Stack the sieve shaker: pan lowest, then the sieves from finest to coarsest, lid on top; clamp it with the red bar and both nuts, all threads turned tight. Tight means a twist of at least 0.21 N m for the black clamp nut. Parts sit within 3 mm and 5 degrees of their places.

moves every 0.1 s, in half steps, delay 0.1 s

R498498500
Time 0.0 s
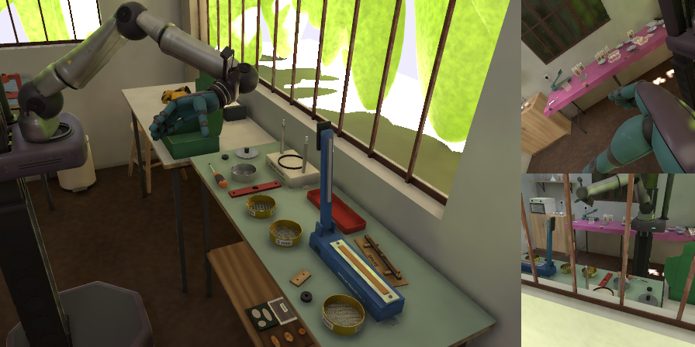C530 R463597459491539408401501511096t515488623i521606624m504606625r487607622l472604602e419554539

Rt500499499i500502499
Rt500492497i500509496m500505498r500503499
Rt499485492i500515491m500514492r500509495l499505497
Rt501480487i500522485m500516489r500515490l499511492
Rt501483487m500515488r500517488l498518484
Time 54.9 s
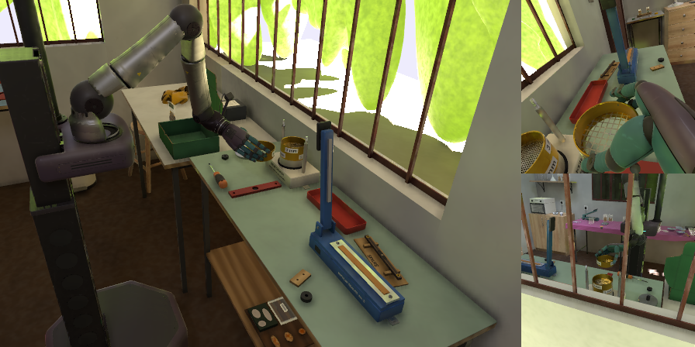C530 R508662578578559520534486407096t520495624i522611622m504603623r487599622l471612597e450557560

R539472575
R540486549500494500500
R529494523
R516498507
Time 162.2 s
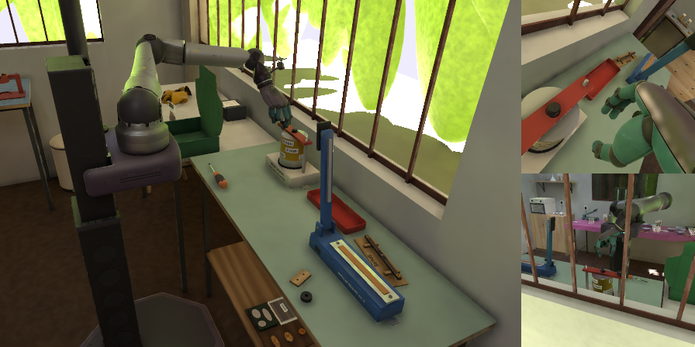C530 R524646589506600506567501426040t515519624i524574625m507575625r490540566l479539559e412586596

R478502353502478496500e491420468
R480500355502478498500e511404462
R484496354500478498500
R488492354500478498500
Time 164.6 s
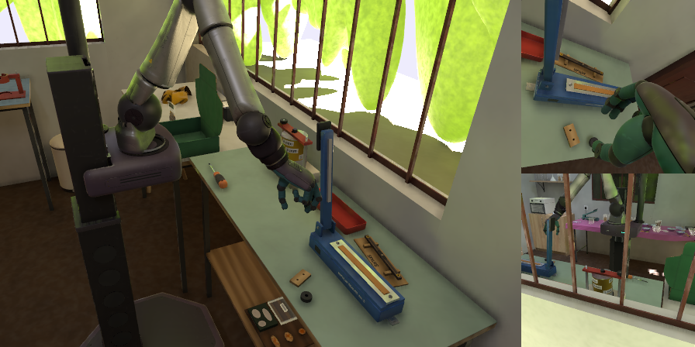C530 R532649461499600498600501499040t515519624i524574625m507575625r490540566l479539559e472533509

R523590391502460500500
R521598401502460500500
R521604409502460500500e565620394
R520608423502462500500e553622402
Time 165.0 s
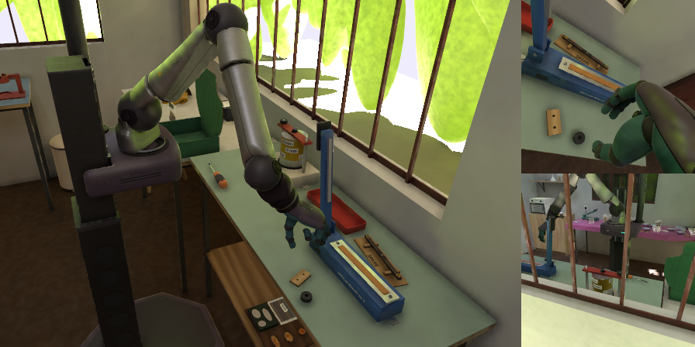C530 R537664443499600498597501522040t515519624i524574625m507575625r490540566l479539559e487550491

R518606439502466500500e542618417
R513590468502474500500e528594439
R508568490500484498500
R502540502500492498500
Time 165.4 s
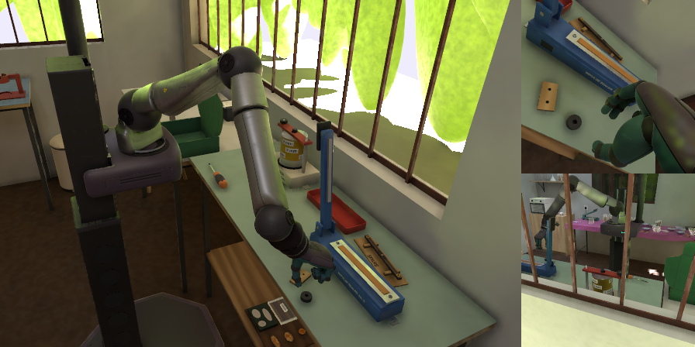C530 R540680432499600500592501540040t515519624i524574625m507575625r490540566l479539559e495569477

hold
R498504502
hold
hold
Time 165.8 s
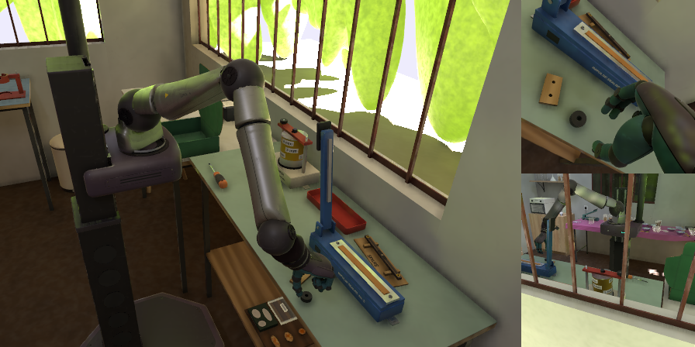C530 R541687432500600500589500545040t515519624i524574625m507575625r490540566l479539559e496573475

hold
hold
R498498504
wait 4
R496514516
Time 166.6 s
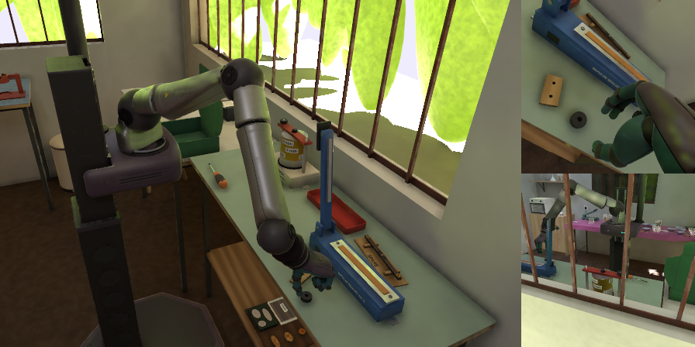C530 R541687433500600500589500545040t515519624i524574625m507575625r490540566l479539559e496573475

R497532530
R495552542
R497560542
R497558532
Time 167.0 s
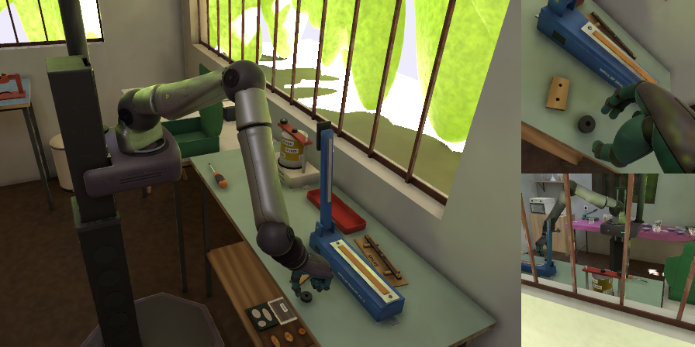C530 R541692437500600500589500545040t515519624i524574625m507575625r490540566l479539559e497574475

R497550520
R496532508
hold
R498502502
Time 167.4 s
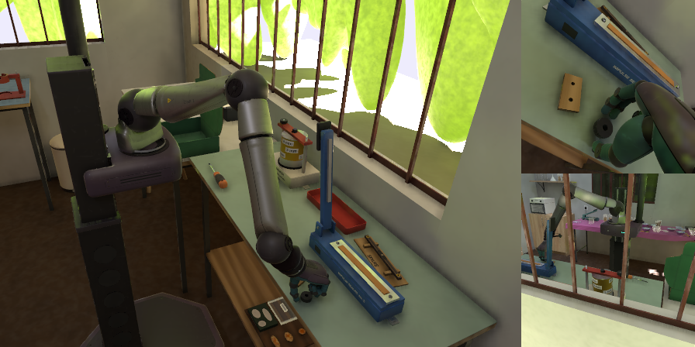C530 R540700440499600500589501545040t515519624i524574625m507575625r490540566l479539559e498579475

hold
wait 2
Rt500504500i500495500m500495500
hold
Rt500504500i500495500m500495500
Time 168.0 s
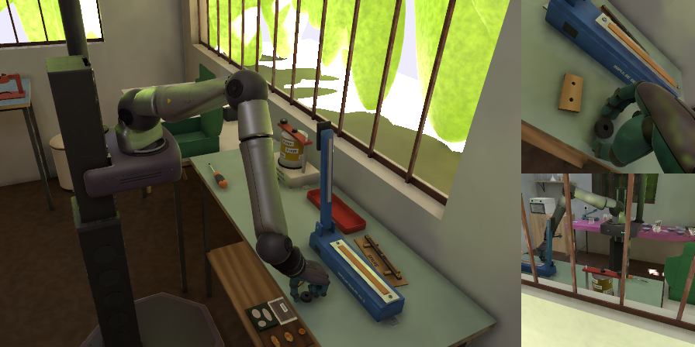C530 R540700440500600500589500545036t515521624i524572625m507572625r490540566l479539559e498579474

Rt500504500i500495500m500495500
Ri500495500m500495500
Rt500503500i500495500m500495500
Rt500504500i500495500m500495500
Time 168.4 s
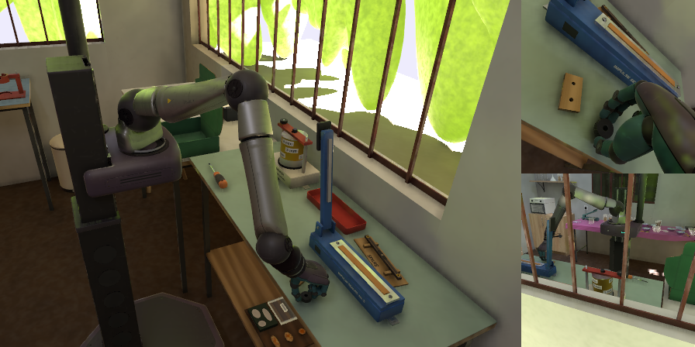C530 R540700440500600500589500545026t515525624i524566625m507566625r490540566l479539559e498579474

Rt500499500i500495500m499500500
Rt500501500i500499500m500499500
Rt500507499i500498499m500497499r500500499
Rt501514497i499496498m500494498r500500497l500500497
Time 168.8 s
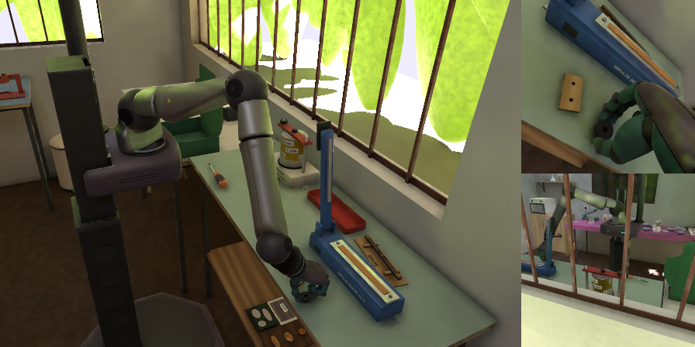C530 R540700440500600500589500545024t515524625i524563626m506565625r490540566l479539559e498579474

Rt501512497l501500497
Rt501512497i499494498m500493497r500500497
Rr500500497l501501498
Rt501512497l500500498
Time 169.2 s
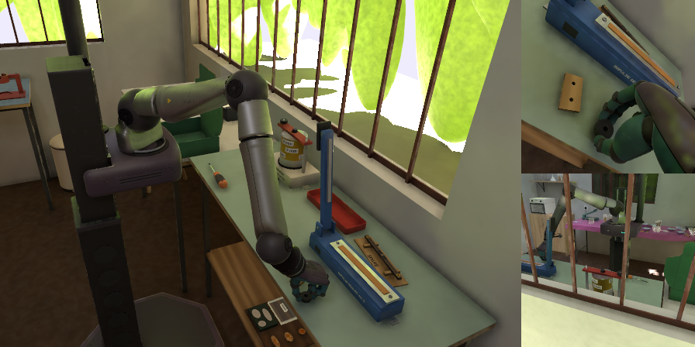C530 R540700440500600500589500545022t515526624i524563625m507564625r490540563l479540556e498579474

Rr500500497l500500498
Rt501513497i499494499m499493498r500500497l500500498
Rl500501498
Rr499501497l500501498
R498486502t501514497i499493498m500492497l500501498e502494510
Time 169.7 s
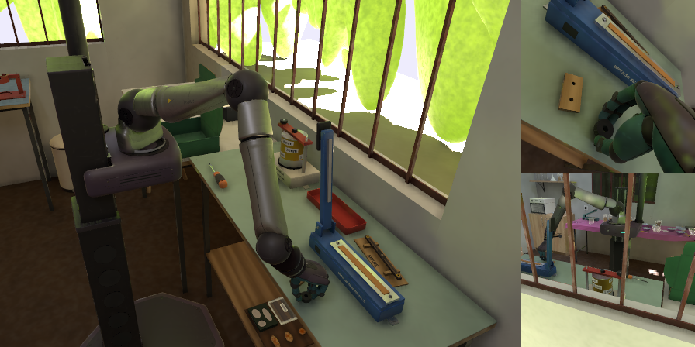C530 R540700440500600500589500545021t515526624i524563626m506564625r491540559l479540553e498579474

R496462504500498500500
R493436520500494500500t501515496r500501499l500501499
R483418543498486498500r500502499
R474414571496476498500i499493498
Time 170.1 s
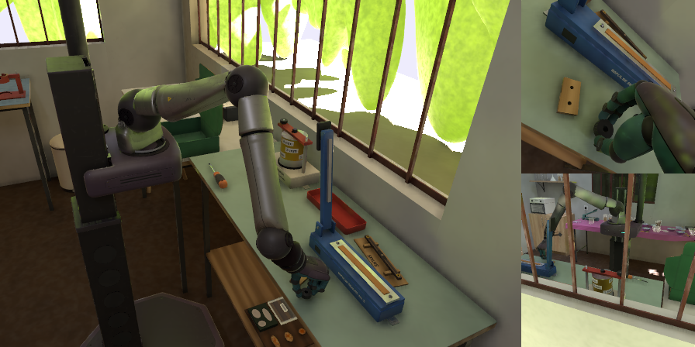C530 R540696441500600500589500546021t515526624i524562626m507564625r490541557l478541551e498576477

R467418595494468496500t501516496
R461422611494462496500i499492498m499491497e472412571
R458428619494460496500e468416573
R458430621496458496500e462420575
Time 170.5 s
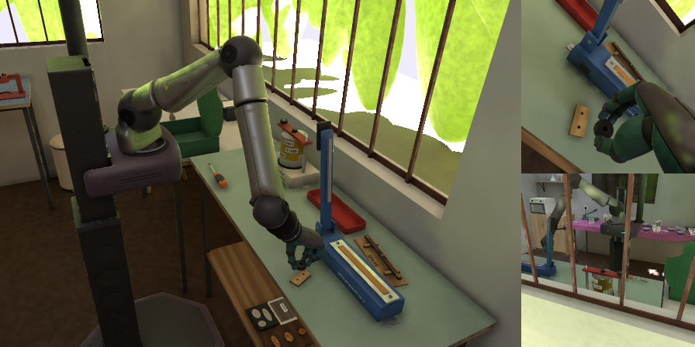C530 R536682454502600497581500559021t515527624i524562626m506564625r490543556l478542551e494561486

R458430621496460494500e454422571
R458430621496460494500
R460428619496460494500
R462428619496460494500
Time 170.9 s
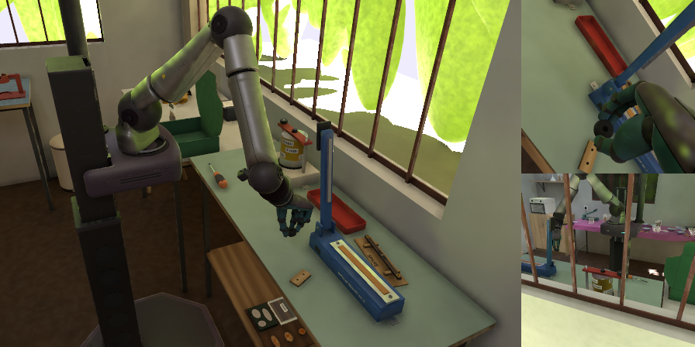C530 R530671474506600495565500576021t515527624i524562626m506564626r490543556l478542551e487547498

R464426617496462494500
R466424617498462494500
R470422617498462494500
R476422619498462494500
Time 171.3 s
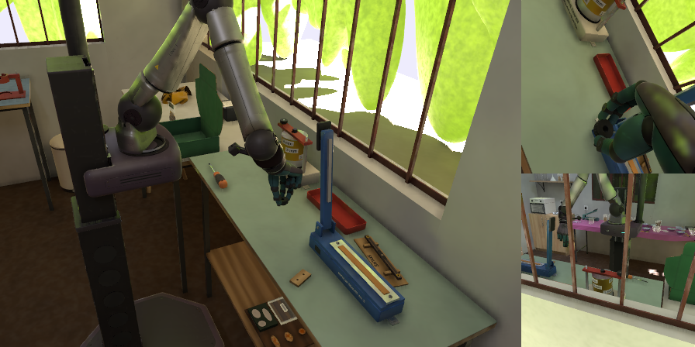C530 R524659494511599494547500588021t515527624i524562626m506564626r490543556l478542551e474535508

R484424621498462494500
R492426620500462496500
R504430622500460498500e443478536
R518438624500458500500
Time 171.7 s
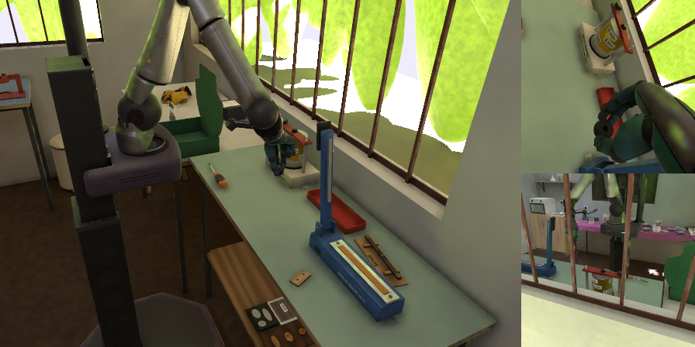C530 R521646514516599495527501596021t515527624i524562626m506564626r490543556l478542551e460527515

R530446625500456502500
R544454625502456502500
R556464622502456504500
R568472620500456506500
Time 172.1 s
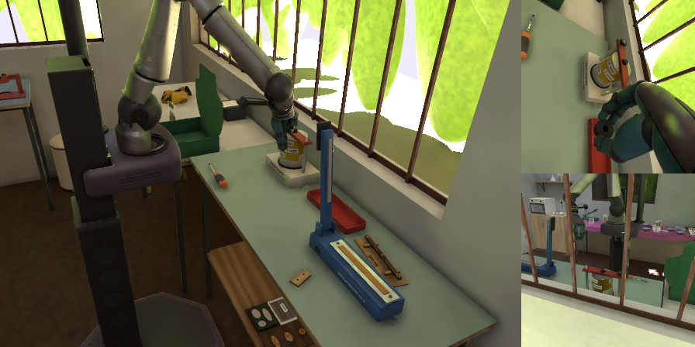C530 R525637534516599499502501600021t515527624i524562626m506564626r490543556l478542551e456526521

R576482618500456508500
R582490616498456510500
R585496613498458510500e600574555
R587502611498458510500e604588559
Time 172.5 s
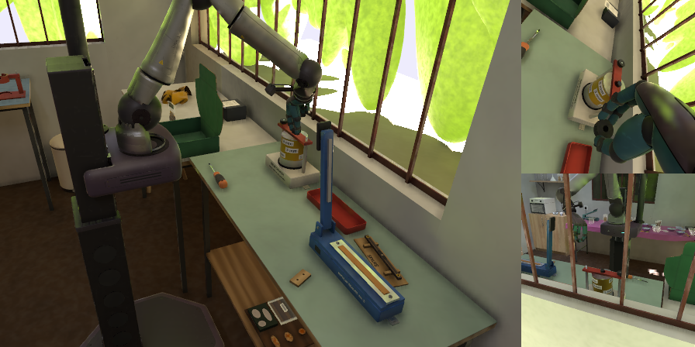C530 R537633554512599502477501597021t515527624i524562626m506564626r490543556l478542551e468533527

R589508611496458510500e606606559
R585516605496458510500t502516495i498492497e606622555
R577524600494460510500
R554530580496468508500
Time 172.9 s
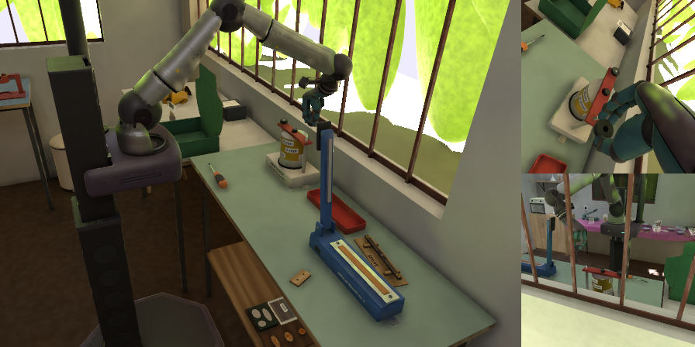C530 R550634571505600502457500590021t515527624i524562626m506564626r490543556l478542551e485549537

R528532557498478504500
R509524532498488502500
R498514514500494500500
hold
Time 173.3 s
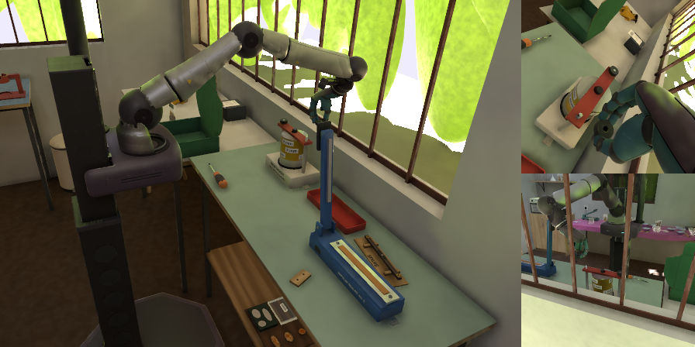C530 R559640584500600500441500581021t516526624i524562625m506563626r490543556l478542551e496565542

hold
hold
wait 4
R500498496
hold
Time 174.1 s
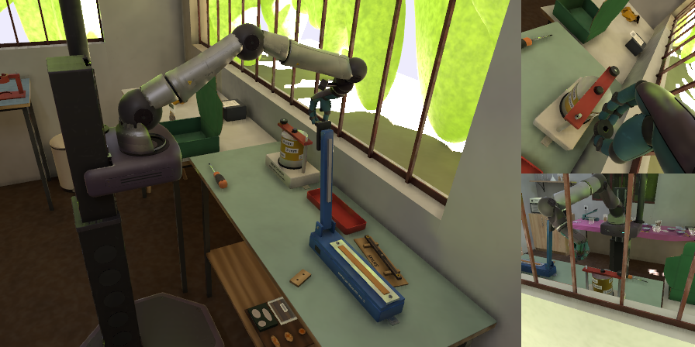C530 R559641585500600500440500580021t516526624i524562625m506563626r490543556l478542551e496566543

hold
hold
hold
R480510499
R462524499
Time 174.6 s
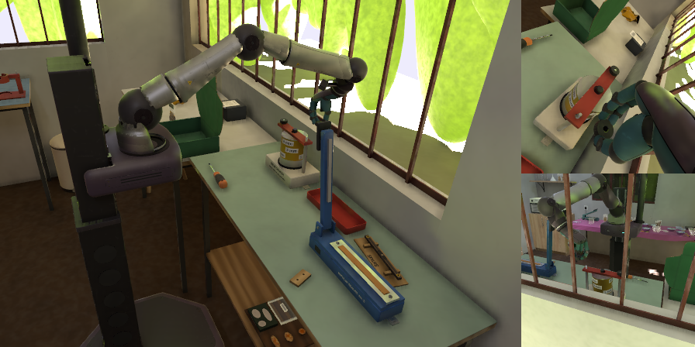C530 R559641585500600500440500580021t516526624i524562625m506563626r490543556l478542551e496566543

R446536500
R442540500t500516496
R456536497
R474530499
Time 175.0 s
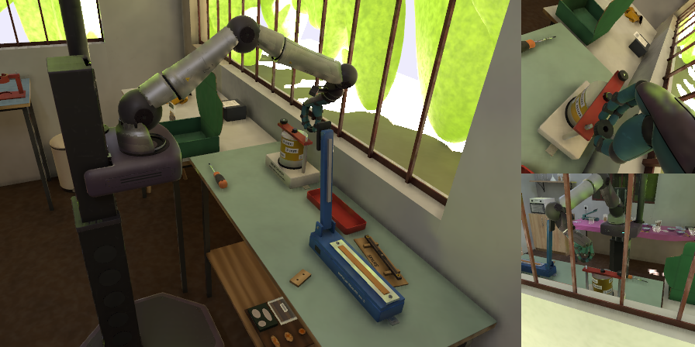C530 R551647585500600500441500580021t516526624i524562625m506563626r490543556l478542551e493561543

R490522498
R496520498
R498516498
R498516498
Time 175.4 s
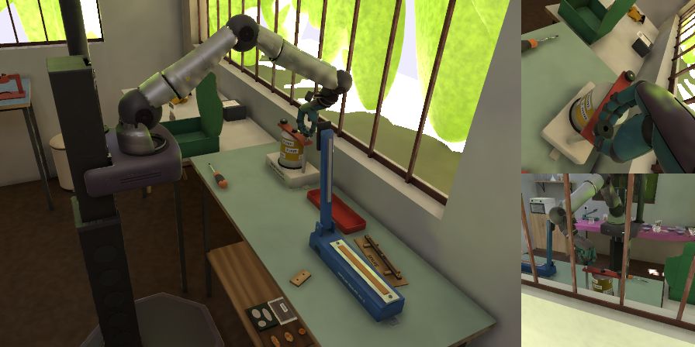C530 R549651585500600500440500580021t515526624i524562625m506563626r490543556l478542551e492561544

R498516498
R498516498
R498512498
hold
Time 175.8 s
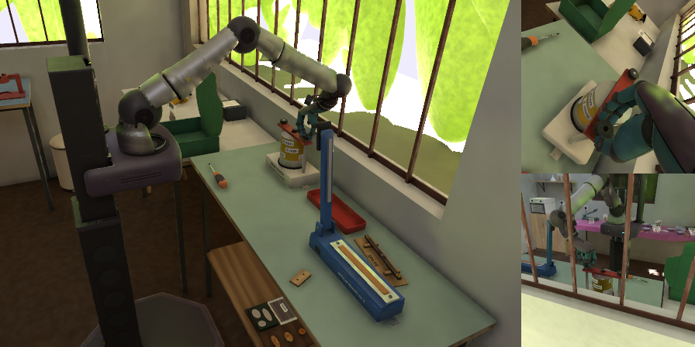C530 R549654585500600500440500580021t515526624i524562625m506563626r490543556l478542551e493562544

hold
hold
R500502498500542500500e482474501
R500500498500584500500
R498500496500618500500
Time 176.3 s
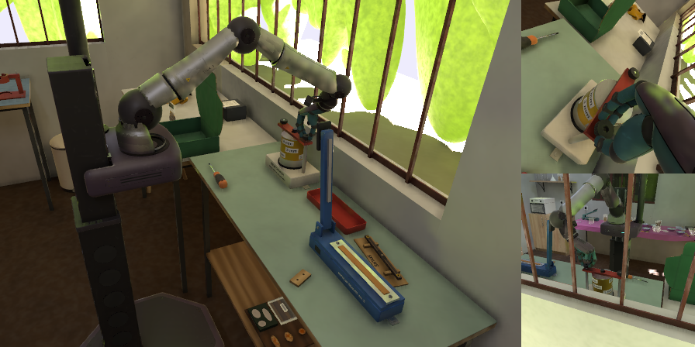C530 R549654585500600500441500581021t515526624i524562625m506563626r490543556l478542551e492561544

R498500496500630500500e430420500
R498500496500632500500
R498500496500634500500t504516496m500491496
R498500494500634498500e419450532
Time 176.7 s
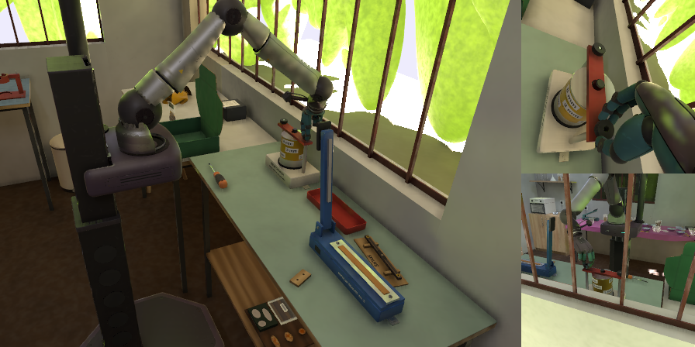C530 R549654585499600500508500600021t513526624i524561625m506564626r490543556l478542551e482549544

R498502494500632498500
R496502494498620500500
R496502494498608500500
R496504494498598500500
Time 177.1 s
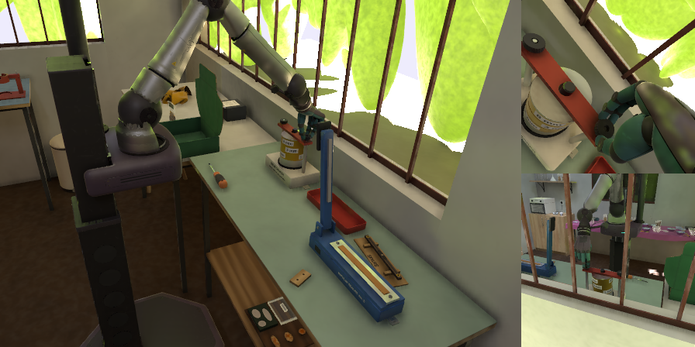C530 R549654585499600500573500568021t514528624i524562625m506565626r490543556l478542551e469542550

R496504494500594498500e383576664
R496502494498592498500
R496502496498592500500t502513497i497489497
R496500498498596500500
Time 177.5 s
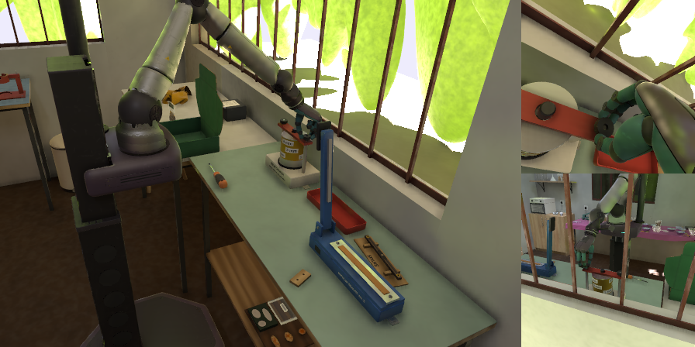C530 R549654585499600501598501520020t516529624i525564626m506565625r490543556l478542551e452550573

R494500498498602500500
R494500498498612500500
R494500498498620500500e492672556
R494500498498628500500
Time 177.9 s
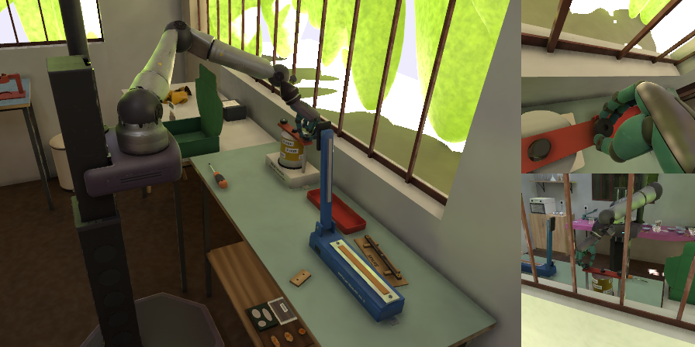C530 R549654585499600501593501464021t516528624i523564626m506564625r490543556l478542551e438578594

R494502498496632500500
R494502498496634502500
R494502498498634502500e623544468
R494500496498604502500
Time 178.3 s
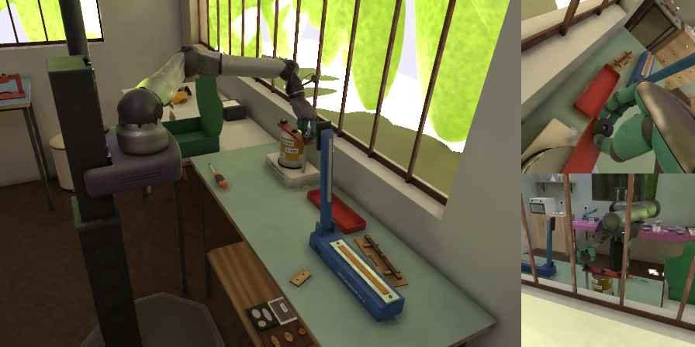C530 R549654585501600501546501411021t516528624i523564626m506564625r490543556l478542551e446597597

R494500496498562502500t500514496
hold
R494500498500508502500
hold
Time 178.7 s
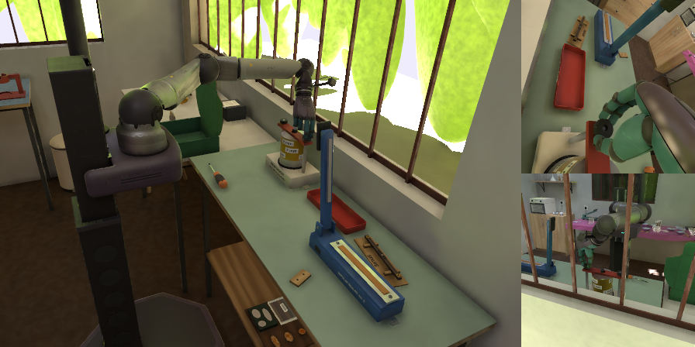C530 R549654585501600500502500400021t517527624i523563626m506563625r490543556l478542551e459600593

R494500500
hold
R494500500500498502500t499510497i499494498m500495498
R494500500500492502500t500502500i500499500m500499500
R494500500500474502500t500498500i500501500m500501500
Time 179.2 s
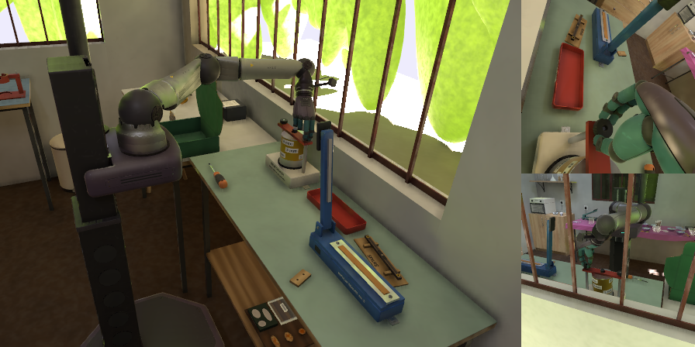C530 R549654585501600500501500400021t517527624i523563626m506563625r490543556l478542551e459600593

R496500500502436502500t500496500i500503500m500503500e435496524
R496500500502396502500t499495500i499504500m500505500
R498498500500370500500t500497500m500504500
R498498498498360500500t500499500i500502500e394438515
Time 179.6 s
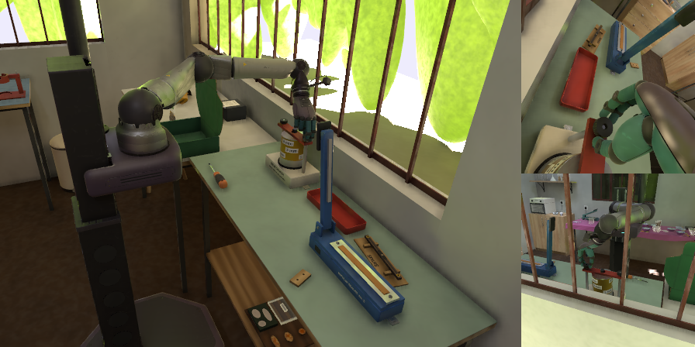C530 R549655585500600501528501404029t517523624i523567626m506567625r490543556l478542551e451599596

R498498496498362498500t500501500
R498498496498368498500i500500499
R498498496498380498500i500502500m500501500r500499501l500499501
R498498496498392498500t499501500i500501500r500497503l500500503
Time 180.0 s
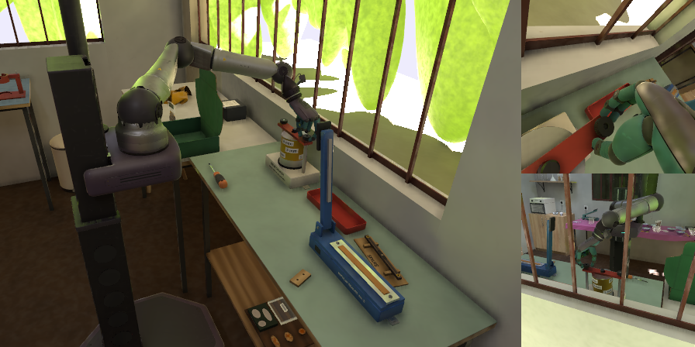C530 R549655585498600501587502451031t517522625i523569626m506569625r490543556l478542551e437585596

R498498496500400498500r500498506l500498505e573326390
R498498496502404498500t499501500l500499503
R498496496502406498500r500500503l501498505
R498492498500406496500t499500500r500500502l501499503e619388326
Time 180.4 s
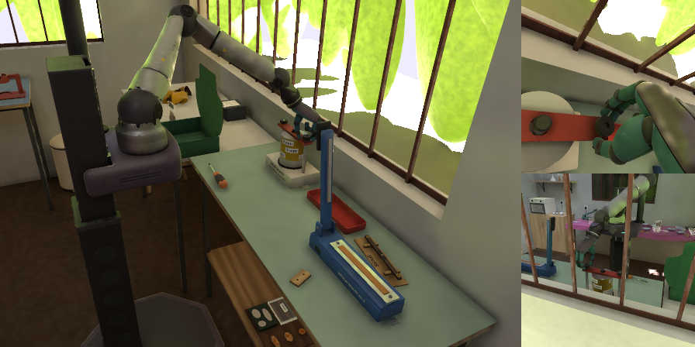C530 R549655585498600500600502508032t516523625i523570626m506570625r490540561l478540555e447557581

R500488500500400496500t499500500r500500502l501499503e609430341
R500490502502392498500r500500502e596468371
R502492502502382498500r500500502e591498403
R502494500504372500500r500500502e588524433
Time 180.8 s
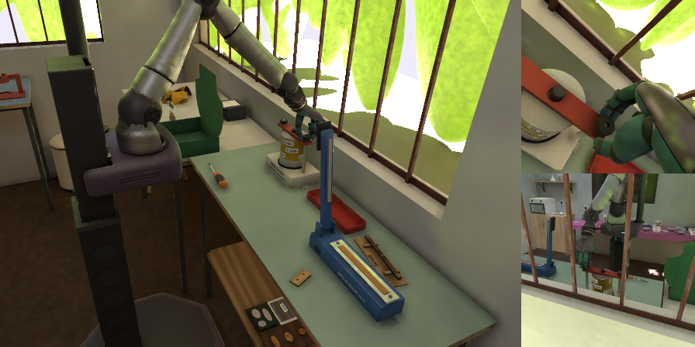C530 R549655585499600499581502559031t515523624i523570626m506570625r490540564l479539559e466542554

R500496498502362500500
R498500496502358502500
R498500494500356502500
R498502492500356502500e586592497
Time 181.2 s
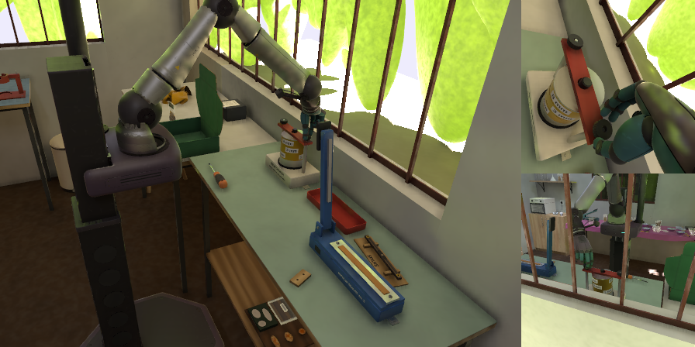C530 R549654586501600499519500598032t515523625i523570626m506570625r490540566l479539559e479547545

R498502492500356502500e580604510
R496502494498356502500e571614522
R496502494498378504500
R498502492498420504500
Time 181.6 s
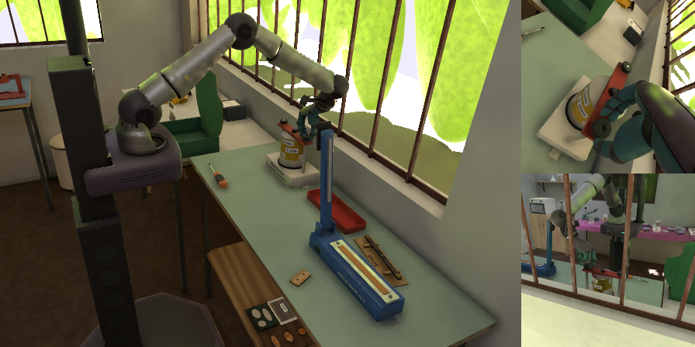C530 R550654586502600501442500581032t515523625i523570626m506570625r490540566l479539559e492562545

hold
R498500494
hold
hold
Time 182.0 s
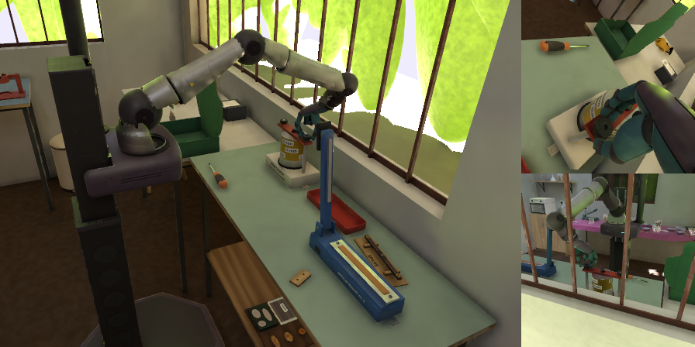C530 R550654585500600500418500557032t515523625i523570626m506570625r490540566l479539559e497571547

hold
hold
R498498498500502498500t500506500i501494500m500495500
R498498498500506498500
R498498498500512500500t500506500i500494500m500495500
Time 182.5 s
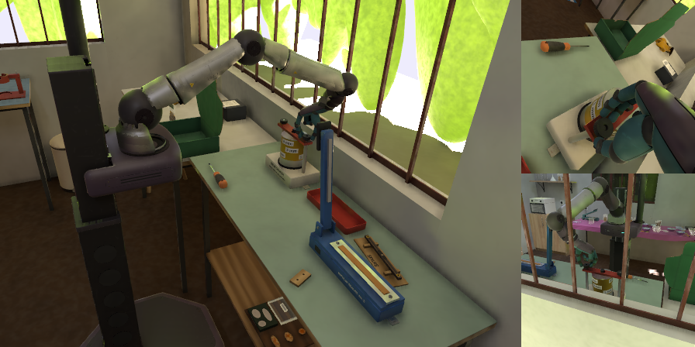C530 R549654585500600500418500557026t515526625i524567626m506567626r490540566l479539559e497571547

R498498498500522500500t500504499i499497499m500499499
R498498498500556500500t501510497i499495498m500496498r500501498l500501499
R498498498500592500500t502515495i499493497m500494497r500500497l501500497e464428485
R498498498500622500500t502515496
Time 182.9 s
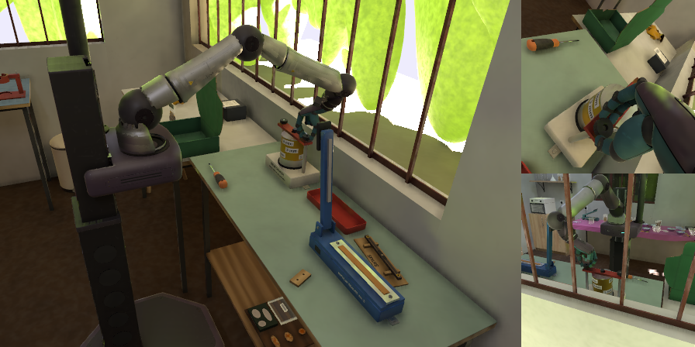C530 R549654585500600500430500571022t514528624i524564625m506565625r490540565l479539558e495568546

R498498498500634500500t502516496i499493498m500494498r500500497l501500497
R498498498500638500500r500500497e426412500
R498496498500638500500t503516495l500500498
R498498500500638498500r500500497l500500498
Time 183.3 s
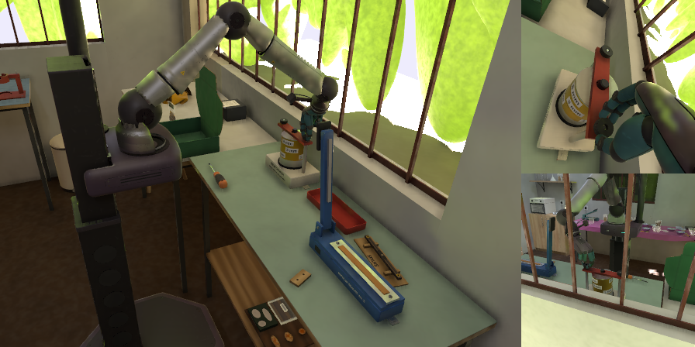C530 R549654585499600500497500600021t514529624i524564625m506565625r490540561l479539555e486553544

R498498498500636498500e415446533
R498498498500630498500r500501497l500501498
R498498498498620500500
R498498498498610500500
